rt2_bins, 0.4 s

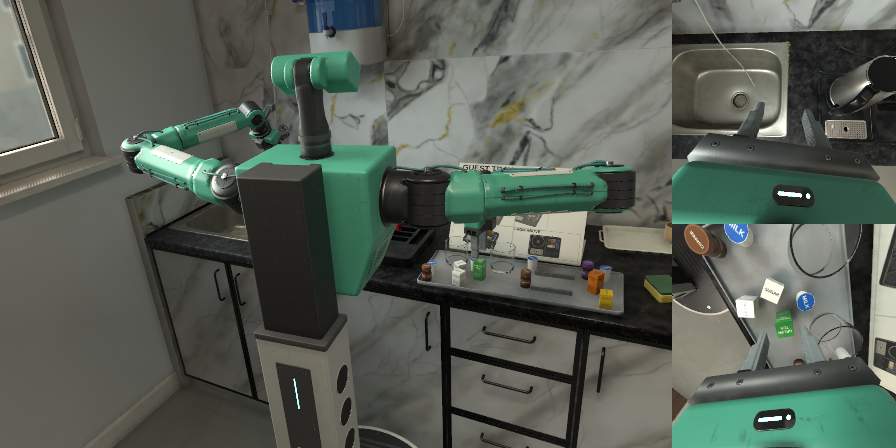R 440 -305 101, 1 0 -100, 97 -24 1, 46. L 580 431 346, 59 -1 -81, -22 -96 -15, 56. Base. Camera -943 -517 804, 83 40 -39, 40 -91 -10

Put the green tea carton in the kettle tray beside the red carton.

0 127 127 126 128 128 128 148 128 128 128 128 128 128 124 128 128 128
